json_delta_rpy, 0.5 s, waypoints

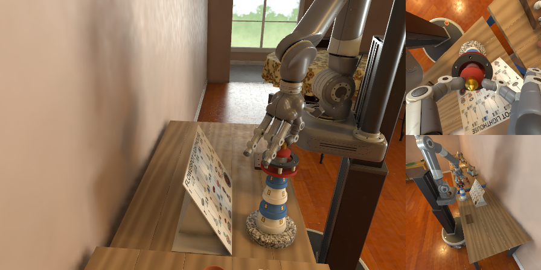R 193 316 335, 0 1 -100, 49 87 1, 33, tips 0 -29 158, 30 118 163, 0 27 160, -30 124 157. Base. Camera 158 1155 759, 29 -85 -43, -94 -33 1

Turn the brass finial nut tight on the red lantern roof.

{"arm": {"position": {"x": -1.3, "y": -0.1, "z": -0.2}, "rotation": {"roll": 0.1, "pitch": 0.0, "yaw": 55.8}, "grip": 0.21, "thumb": {"thumb_x": 0.0, "thumb_y": 0.2, "thumb_z": -0.1}, "index": {"index_x": 0.0, "index_y": 3.6, "index_z": -3.5}, "middle": {"middle_x": 0.0, "middle_y": 0.2, "middle_z": 0.1}, "ring": {"ring_x": 0.0, "ring_y": 0.0, "ring_z": -0.1}}, "base": {"forward": 0.1, "left": 0.0, "turn_left": 0.0}}
